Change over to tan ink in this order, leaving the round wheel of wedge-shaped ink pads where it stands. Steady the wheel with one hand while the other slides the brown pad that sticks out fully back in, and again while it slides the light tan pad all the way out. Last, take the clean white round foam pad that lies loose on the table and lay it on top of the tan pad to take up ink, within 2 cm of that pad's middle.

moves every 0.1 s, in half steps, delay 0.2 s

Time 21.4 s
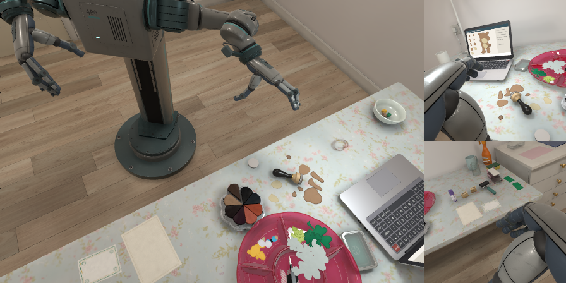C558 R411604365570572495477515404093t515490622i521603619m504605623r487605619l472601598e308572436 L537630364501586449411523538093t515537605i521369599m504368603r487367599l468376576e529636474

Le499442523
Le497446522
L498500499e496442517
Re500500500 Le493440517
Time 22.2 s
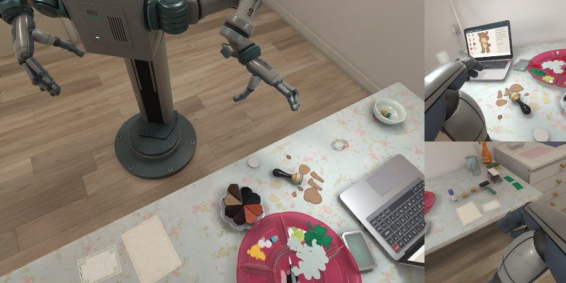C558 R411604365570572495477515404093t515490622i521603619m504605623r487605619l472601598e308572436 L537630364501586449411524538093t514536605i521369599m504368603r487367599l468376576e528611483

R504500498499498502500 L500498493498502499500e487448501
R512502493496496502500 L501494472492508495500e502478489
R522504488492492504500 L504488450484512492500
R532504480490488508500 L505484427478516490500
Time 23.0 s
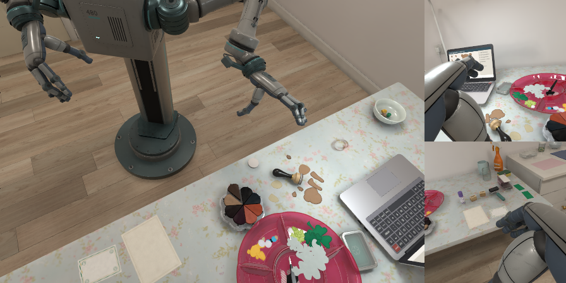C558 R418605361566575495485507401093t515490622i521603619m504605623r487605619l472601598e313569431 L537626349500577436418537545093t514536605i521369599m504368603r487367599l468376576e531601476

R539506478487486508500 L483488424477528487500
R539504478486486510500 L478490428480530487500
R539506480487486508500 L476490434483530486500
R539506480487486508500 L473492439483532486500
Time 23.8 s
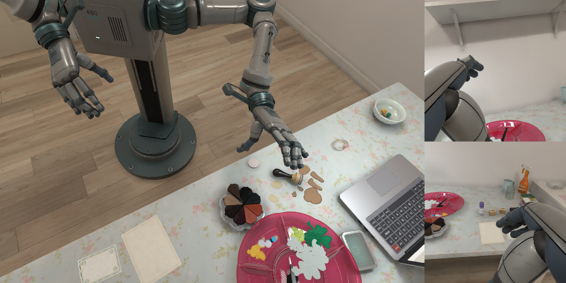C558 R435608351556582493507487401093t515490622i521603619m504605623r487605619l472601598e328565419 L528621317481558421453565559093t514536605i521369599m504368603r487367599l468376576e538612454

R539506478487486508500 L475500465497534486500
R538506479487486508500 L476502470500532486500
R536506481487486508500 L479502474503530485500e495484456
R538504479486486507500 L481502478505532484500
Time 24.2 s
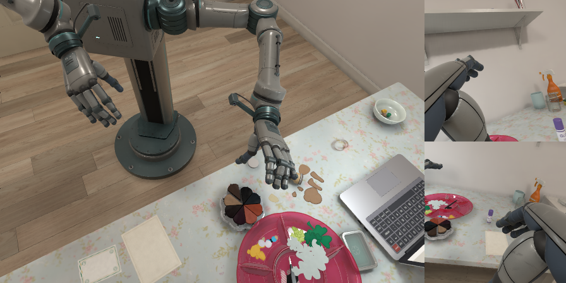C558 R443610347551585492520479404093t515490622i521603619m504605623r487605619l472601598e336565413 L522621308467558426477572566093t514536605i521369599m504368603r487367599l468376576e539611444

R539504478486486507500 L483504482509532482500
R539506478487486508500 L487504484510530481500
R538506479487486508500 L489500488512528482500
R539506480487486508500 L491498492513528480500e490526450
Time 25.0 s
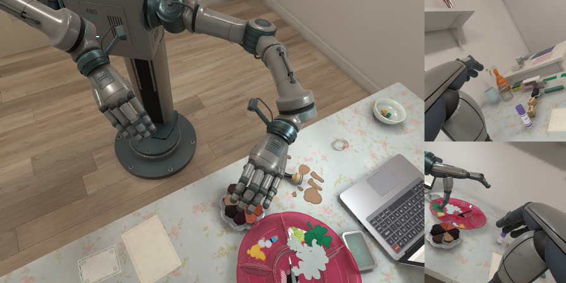C558 R460612337542589485543466417093t515490622i521603619m504605623r487605619l472602598e351568404 L516622302458578454528559575093t514536605i521369599m504368603r487367599l468376576e535615424

R538504479486486507500 L505488503522516474500
R538504479487486508500 L507486504521514471500
R538506479487486508500 L510484507521514471500
R538506479487486508500 L512480508521510471500
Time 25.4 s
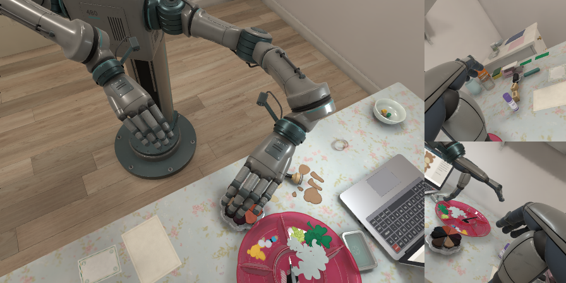C558 R469614332537591480556461427093t515490622i521603619m504605623r487605619l472602598e360572400 L517621303471593475551537578093t514536605i521369599m504368603r487367599l468376576e530614411

R538506479487486508500 L512480508521508471500
R533506483488488507500 L509480508519506474500
R526504486492490504500 L507484507514504478500
R517502489493494503500 L507488504510502485500
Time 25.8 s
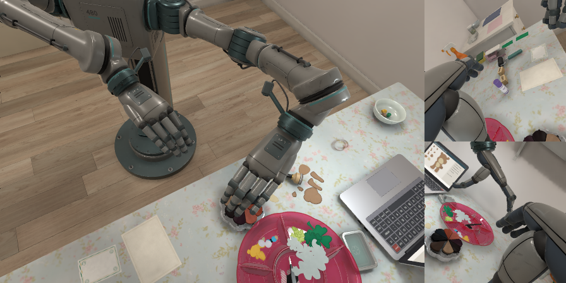C558 R478615327534591475566459437093t515490622i521603619m504605623r487605619l472602598e368578396 L521617305490599493562512578093t514536605i521369599m504368603r487367599l468376576e523608401

R512502493494496501500 L505490503507502490500
R507500497497498501500 L503494502503502495500
hold
R500500500
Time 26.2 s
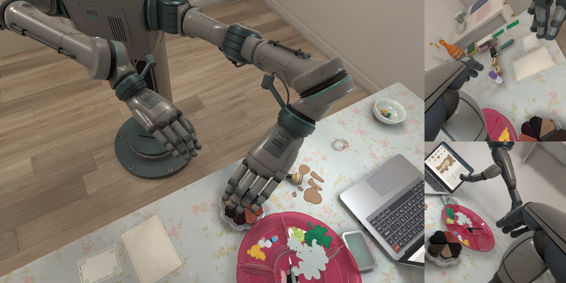C558 R481616325533591473570458442093t515490622i521603619m504605623r487605619l472602598e372582395 L522614306499600499563501577093t514536605i521369599m504368603r487367599l468376576e518602396

hold
L498502499
R500508500e500508500 L498510499e500510500
R500522500e500522500 L500522500e500524500
R500536500e500534500 L500536500e500536500
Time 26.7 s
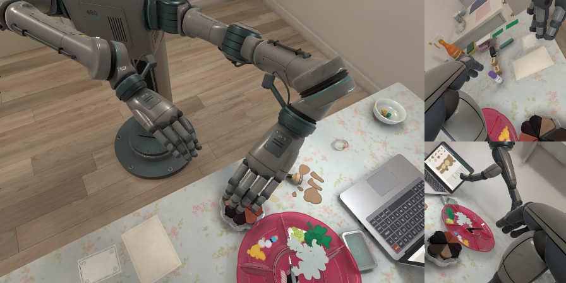C558 R481616325533591473570458442093t515490622i521603619m504605623r487605619l472602598e373582395 L523614306500600500564500577093t514536605i521369599m504368603r487367599l468376576e518602396

R500546500e500542500 L500548500e503544502
R500554500e500546500 L500554500e505550503
R500554500e500548500 L502552501e503550502
R500548500e500546500 L500548500e502546501
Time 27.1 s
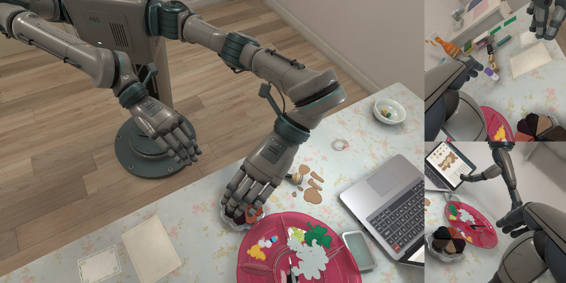C558 R481622325533591473570458442093t515490622i521603619m504605623r487605619l472602598e373589395 L522620306500600500564500577093t514536605i521369599m504368603r487367599l468376576e518609397

R500544500e500544500 L500542500e498544499
R500544500e500544500 L500542500e500544500
R500542500e500544500 L500542500e500542500
R500542500e500544500 L500542500e498542499
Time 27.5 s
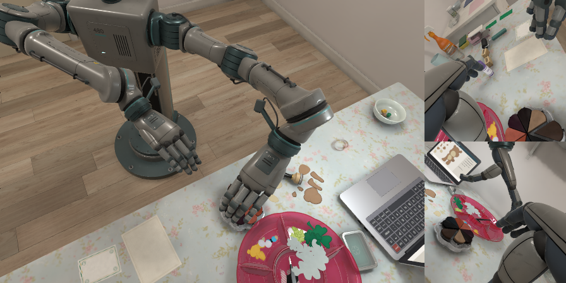C558 R481634325533591473570457442093t515490622i521603619m504605623r487605619l472602598e373599395 L523633306500600500564500577093t514536605i521369599m504368603r487367599l468376576e519620397

R500542500e500544500 L500542500e498544499
R500542500e500542500 L500542500e500544500
R500540500e500540500 L500542500e500540500
R500534500e500540500 L500534500e497536498
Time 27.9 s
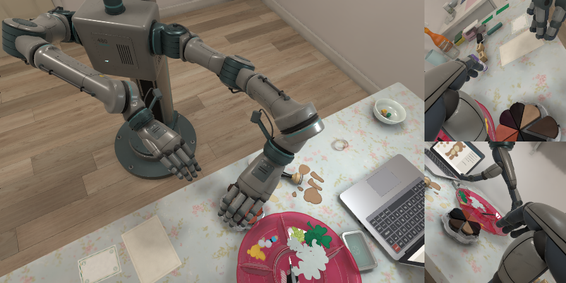C558 R481643325533591473570458442093t515490622i521603619m504605623r487605619l472602598e373608395 L523641306500600500564500577093t514536605i521369599m504368603r487367599l468376576e519629397

R500520500e502530501 L500520500e493526496
hold
hold
hold
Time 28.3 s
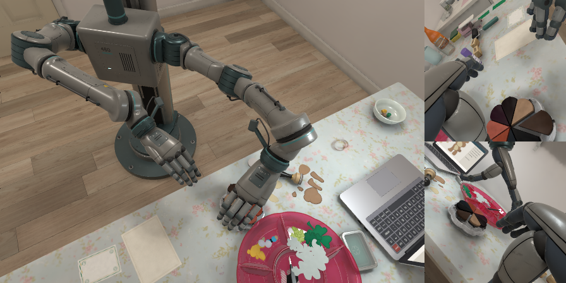C558 R481651325533591473570458442093t515490622i521603619m504605623r487605619l472601598e373617395 L523649306500600500564500577093t514536605i521369599m504368603r487367599l468376576e518637396

R500504500
hold
Rt517495498i501510495m500514496r499512494l497507496
Rt521491496i502508497m500518494r498512494l496506496
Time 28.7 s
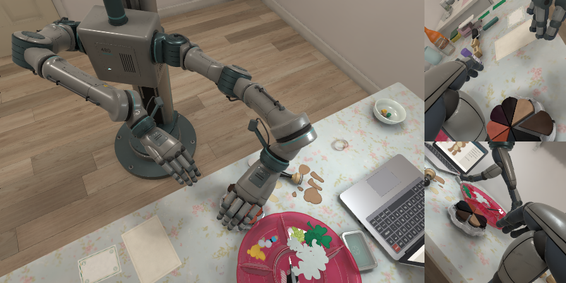C558 R481651325533591473570457442093t515490622i521603619m504605623r487605619l472602598e373617395 L523649306500600500564500577093t514536605i521369599m504368603r487367599l468376576e518637396

Rt520490494i503507497m500518493r497513493l495504497
Rt517493494i502507496m500516492r497513492l496505496
Rt515497495m500512494r498513491l496507494
Rt513499496i501507496m500509495r499511492l497508493
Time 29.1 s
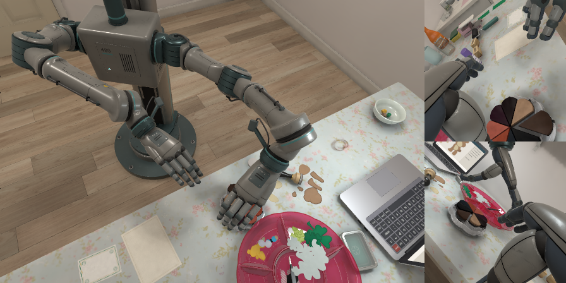C558 R481651325533591473570457442093t532484620i523611616m504619619r486616614l468607595e373617395 L523649306500600500564500577093t514536605i521369599m504368603r487367599l468376576e518637396

Rt512500496i501506496r499508493l498506494
Rt509501497i501506496r499507493l498505494
Rt506501498i501506495r499506494l499504495
Rt505499498i500506495r500505494l499504495
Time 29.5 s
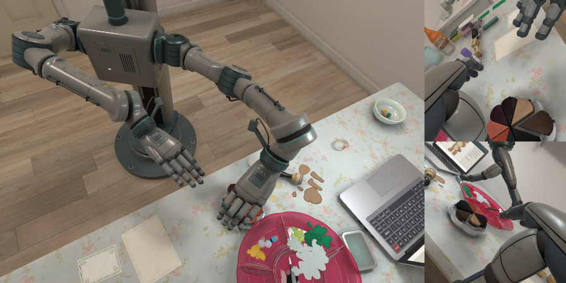C558 R481651325533591473570457442093t552479613i525620611m504635611r483632603l464615587e373617395 L523649306500600500564500577093t514536605i521369599m504368603r487367599l468376576e518637396

Rt505496498i501507494r500505494
Rt505494497i501511491r500504495
Rt507495495i501510490
Rt514499491i501509491 L502504501
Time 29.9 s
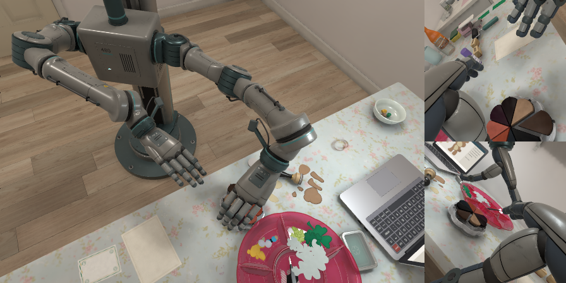C558 R481651325533591473570457442093t559478610i525626606m504635610r483638597l462620582e373617395 L523649306500600500564500577093t514536605i521369599m504368603r487367599l468376576e518637396

Rt518501488i500505494 L504514501
R500500500t517503488 L510526499500498500500
Rt514503490i500501498 L513536499
Rt511502491 L512546500
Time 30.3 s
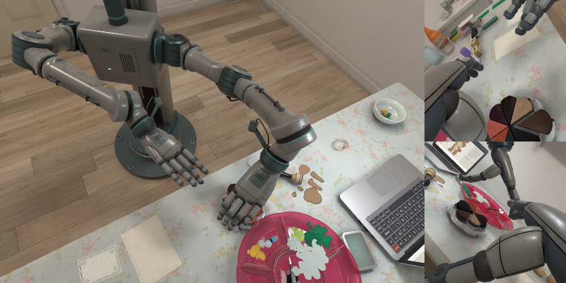C558 R481651325533590473570457442093t575475601i527639594m504635610r483641593l462621581e373617395 L523651306500600500564500577093t514536605i521369599m504368603r487367599l468376576e518638397

Rt510502491 L507550500500498500500
Rt512504488 L504548501
Rt512505488 L503540499
Rt511505488 L500532500
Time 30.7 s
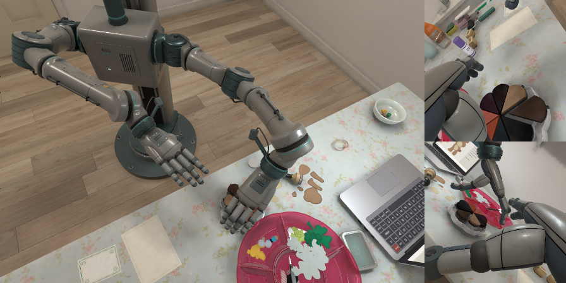C558 R481651325533591473570457442093t590479590i527640592m504635610r483641593l462621581e373617395 L525659306500600500563500578093t514536605i521369599m504368603r487367599l468376576e522642399

Rt510506486 L500524500
Rt511507483 L500516500
Rt509508484
Rt507507486
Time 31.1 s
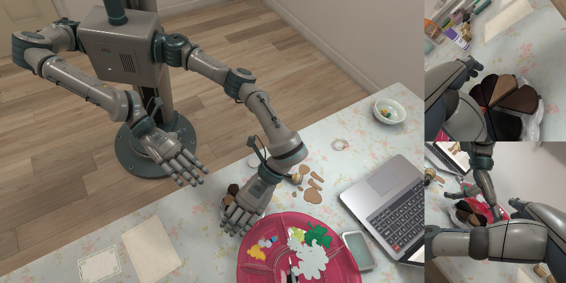C558 R481651325533591473570457442093t606486574i527640592m504635610r483641593l462621581e373617395 L525667306500600500562500578093t514536605i521369599m504368603r487367599l468376576e524645402

Rt506506485 L500500500
Rt505504488
Rt504504488 Lt501492506i500509508m500508508r500508508l502506508
Rt504506487 Lt501490509i500513511m500512510r500512511l503509512
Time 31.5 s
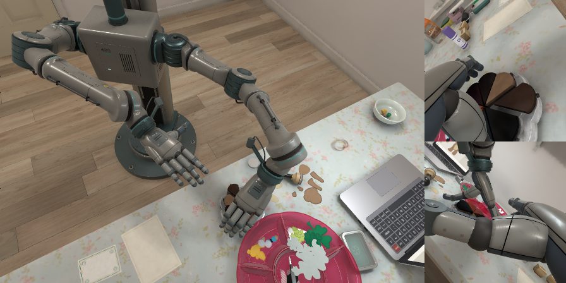C558 R481651325533591473570457442093t616494556i527640592m504635610r483641593l462621581e373617395 L525668306500600500563500578093t514536605i521369599m504368603r487367599l468376576e524645402

Rt503507487 Lt501487509i500513510m500513510r500513510l503509511
Rt501506491 Lt500490506i500513509m500513509r500514510l502510510
Lt500500502i500512508m500512508r500513508l501511509
Lt500499500i500501500m500499499r500504503l500503503
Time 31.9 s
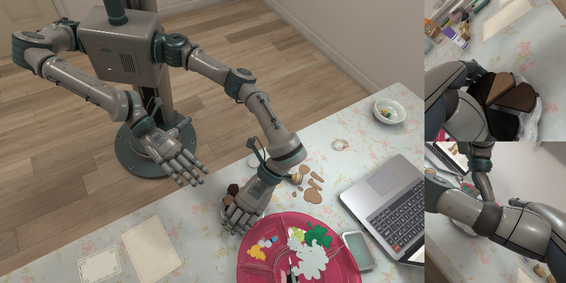C558 R481651325533591473570457442093t622504541i527640592m504635610r483641593l462621581e373617395 L525668306500600500563500578093t515529612i521379608m504377611r487376608l470383585e524645402

Rt500501500 Lt500493503i500501499m500498497
Lt500484506i500502499m500498496r500496498
Lt500490504m500501500r500501500
Lt500499500i500504502m500503501r500503501l500502502
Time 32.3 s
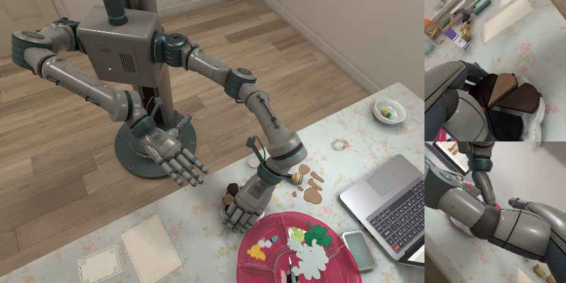C558 R481651325533590473570457442093t622507534i527640592m504635610r483641593l462621581e373617395 L525668306500600499562501578093t515527614i521385612m504384616r487386615l472391593e524645402

Lt500497501i500507504m500504503l500503503
Lt500494502i500508504r500501501
Lt500491503m500504502l500502502
Lt500489503i500508504m500504502r500501500l500502501
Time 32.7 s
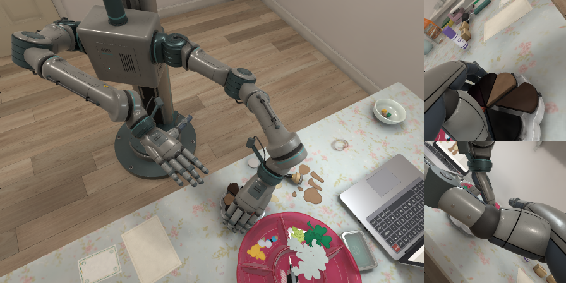C558 R481651325533591473570457442093t622508534i527640592m504635610r483641593l462621581e373617395 L525668306500600500562500578093t516519618i521386612m504385615r487386614l471392594e524645402

Lt500488503i500509504m500504502r500503501l500502501
Lt500486503i500510504m500505502
Lt500485504i500511505m500506502r500501501l500501501
Ll500501501
Lr501502501
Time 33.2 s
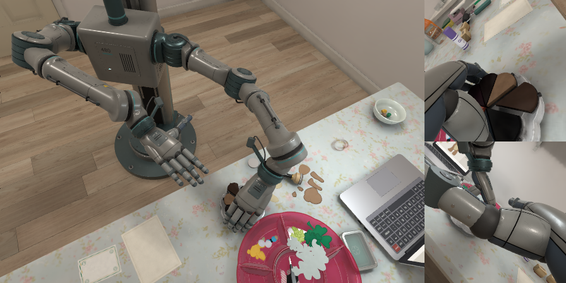C558 R481651325533590473570457442093t622508534i527640592m504635610r483641593l462621581e373617395 L525668306500600499562501578093t516517618i521387613m504386617r487387615l471395596e524645402

Lr501504502
hold
R503506502
R515522510496498495500
R527538518493498493500
R534550525492498490500 Lt500484504r500504502
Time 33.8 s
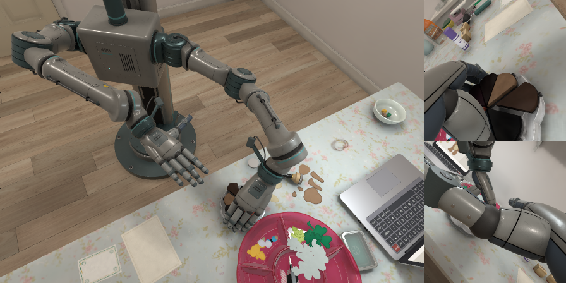C558 R481651325533590473570457442093t622508534i527640592m504635610r483641593l462621581e373617395 L525668306499600499562501578093t516518618i521387614m504386618r487387616l472396597e524645402

R536556529490496489500
R540562531492494487500e503550478
R543566533492494487500e491600458 Lm500504501r500505502
R543564529490496486500e495620461
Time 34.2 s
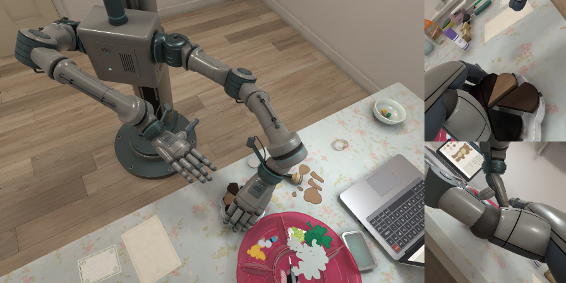C558 R487659329539587468568450446093t622508534i527640592m504635610r483641593l462621581e376616396 L525668306499600499562501578093t516518618i521387614m504386618r487387616l472396597e524645402

R539556521490498486500e505604477
R536550514490498489500e517588489
R528534497e520558499 Lt499483504i501509503
R520520484e524526504
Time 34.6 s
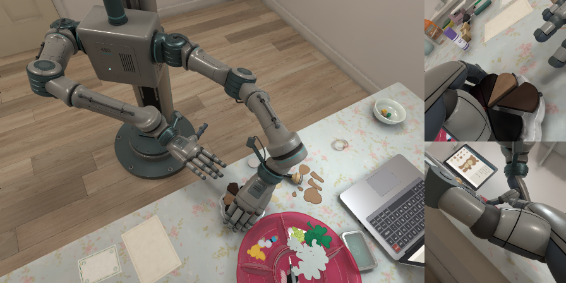C558 R498674337549579464563439453093t622508534i527640592m504635610r483641593l462621581e375638389 L525668306499600499562501578093t516518618i521387614m504386618r487388616l472396597e524645402

R509508487e512506503
hold
hold
hold
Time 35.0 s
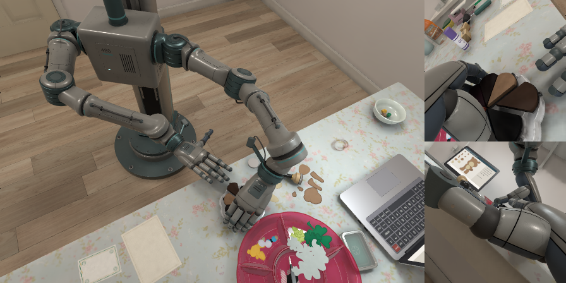C558 R502679335551577462562436454093t622508534i527640592m504635610r483641593l462621581e380646389 L525668306499600499562501578093t516517618i521387613m504386618r487388616l471396597e524646402

R504500493
R508500488
R510500485 Lt498483504r501505502
R508500484498500499500
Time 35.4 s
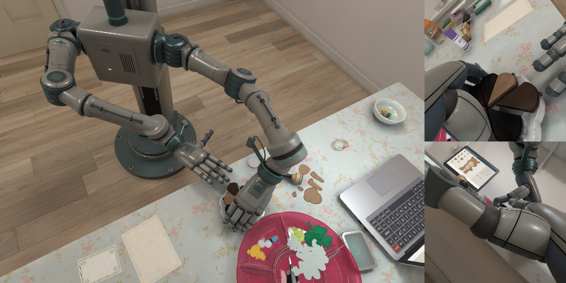C558 R502679335551577462562436454093t622508534i527640592m504635610r483641593l462621581e380646389 L525668306500600499562501578093t516517618i521387613m504386618r487388616l471396597e524646402

R507500486
R507500486
R508502488
R505502492
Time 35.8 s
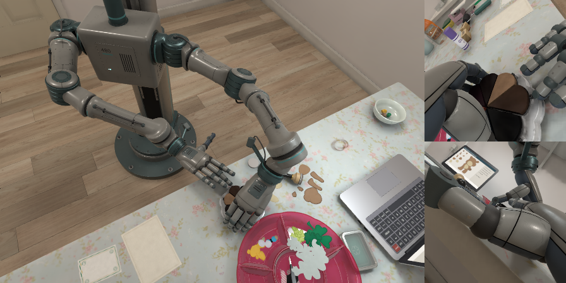C558 R504679331552577462562436455093t622508534i527640592m504635610r483641593l462621581e383646390 L525668306500600499562501578093t516517618i521387613m504386618r487388616l471396597e524646402

R503502492
Rm499501499 Lt502482504m499504501r501506503
Rm497502499 Lt504482504i500508503
Rm496503498 Lt505482504r501508503
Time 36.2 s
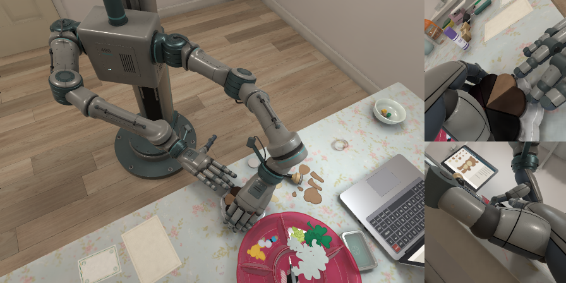C558 R505679330552576462562435455093t622508534i527640592m506635611r483641593l462621581e385647390 L525668306500600499562501578093t513517618i521387613m504386617r487387615l471396597e524646402

Rm494503498 Lr500510504
Rm494503498
R499500497m494503497 Lr501508503
R497490501
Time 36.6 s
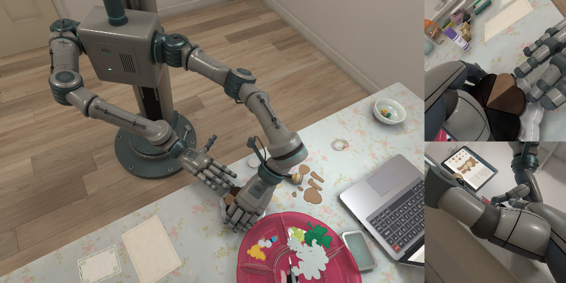C558 R505679330552576461562435456093t622508534i527640592m504635611r483641593l462621581e385647390 L525668306500600499563501578093t514517618i521387613m503386617r486387616l471396597e524645402

R494480501m497503497
R489474488m500504496
R486476474m504500500 Lt498482505m500503501r501506502
R484486459m504498502
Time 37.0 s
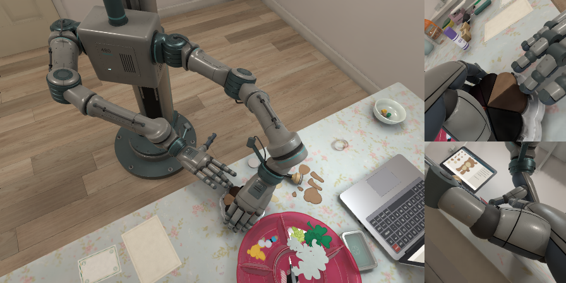C558 R505676330552576462562435455093t622508534i527640592m500638608r483641593l462621581e384645390 L525668306500600499563501578093t518517618i520386613m503386617r486388616l471396597e524645402

R488498456m502497503
R493508467m501498502
R499518480 Lt498482504r502505502
R502518489
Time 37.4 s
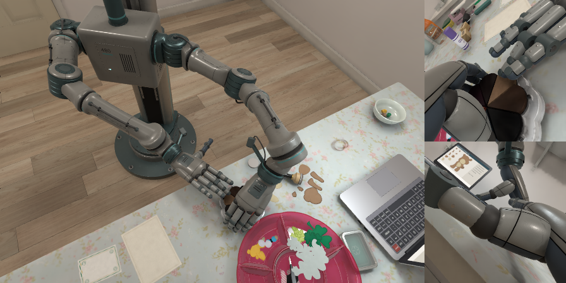C558 R502674322552577462562436455093t622508534i527640592m504637609r483641593l462621581e386640391 L525668306500600499562501578093t517517619i521387613m503386617r487388616l471396597e524646402

R502514497
hold
R500504500m501498501
Rm501496503
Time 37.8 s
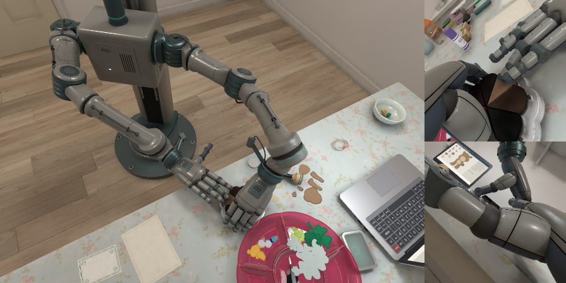C558 R502677320552577462562436455093t622508534i527640592m504637609r483641593l462621581e388643391 L525668306500600499562501578093t516517619i521386613m503386617r487387616l471396597e524646402

Rm500495504
Rm500493505
R500506500m500493505
R497508501m500492505 Lt498482504m500503501r501507503
R492508502
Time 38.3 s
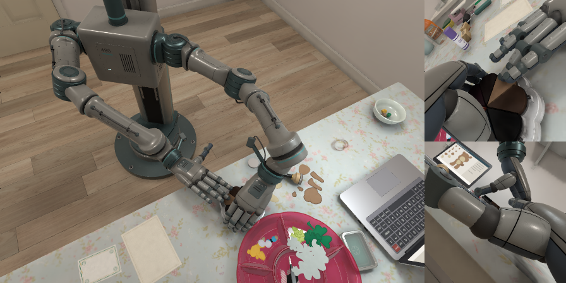C558 R502677320552576462562436455093t622508534i527640592m504636610r483641593l462621581e388643391 L525668306500600499562501578093t516517618i521386613m503386617r487387616l471396597e524646402

R489508502
R485506505m500491506
R482506505m500490506
R482508502
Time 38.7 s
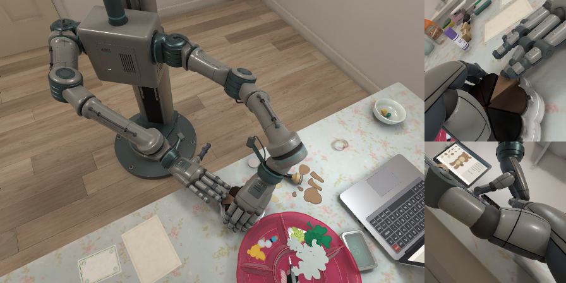C558 R500677320552576461562435455093t622508534i527640592m504636610r483641593l462621581e385644390 L525668306499600499562501578093t515517618i521386613m504385617r487387616l472396597e524646402

R483508503m501490507
R488508504 Lr501508503
R489506502
R493500503
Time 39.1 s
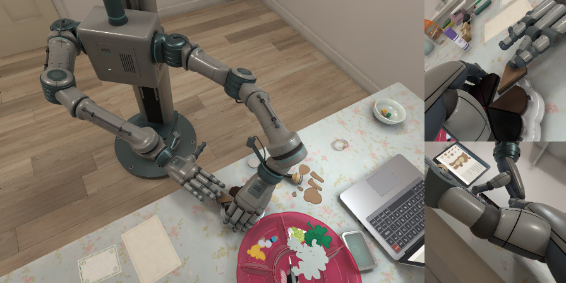C558 R497677321552576461561435455093t622508534i527640592m504635610r483641593l462621581e380645389 L525668306499600499562501578093t515517618i521386613m504385617r487387616l471396597e524646402

R494492501m499490506
R492482502e491482499
R487476501502500501500m498495503
R490482501m498502498
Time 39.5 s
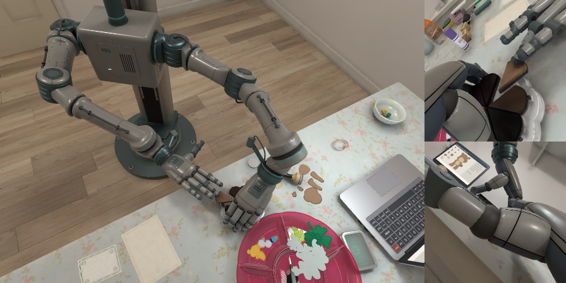C558 R495676322552576461562435455093t622508534i527640592m505633612r483641593l462621581e378643389 L525668306500600499562501578093t515517618i521386613m504385617r487387616l471396597e524646402

Rm500507495
Rm501507496
hold
R497498501m501502499 Lt498486504i501506503m500502501r500506502
